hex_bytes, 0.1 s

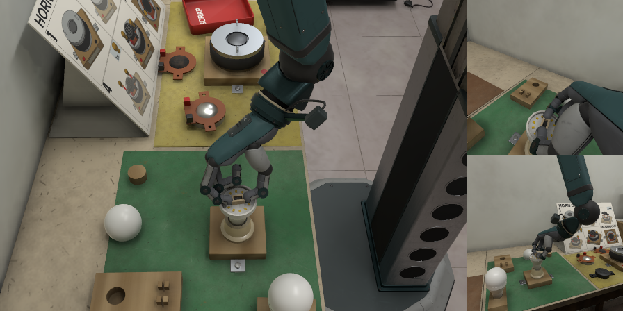R 6 640 432, 7 86 -50, -99 1 -13, 7, tips 18 31 106, 19 60 108, 6 44 64. Camera 736, 0 77 64, 100 0 0

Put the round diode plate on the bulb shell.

800800800800800800F7B800800800800800800800800800
